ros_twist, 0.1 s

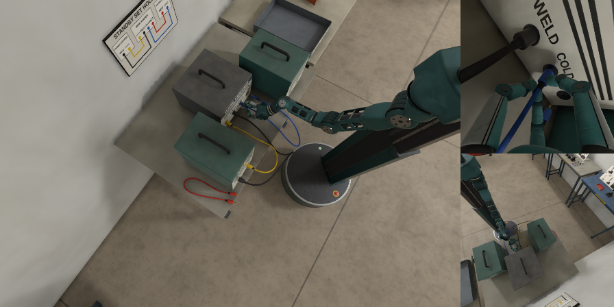R 521 -396 854, 60 -62 -49, -45 -78 43, 14, tips 0 -10 152, 23 13 152, -8 5 153. Base. Camera 735 234 2102, -4 -29 -96, -98 22 -3

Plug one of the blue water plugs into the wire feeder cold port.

twist: {linear: {x: 0.001, y: 0.000, z: 0.006}, angular: {x: 0.05, y: 0.08, z: 0.00}}
gripper: {position: 0.000}
thumb: {thumb_x: 0.000, thumb_y: 0.050, thumb_z: -0.024}
index: {index_x: -0.061, index_y: -0.033, index_z: -0.028}
middle: {middle_x: 0.042, middle_y: -0.024, middle_z: -0.042}
cmd_vel: {linear: {x: 0.000, y: 0.000}, angular: {z: 0.00}}
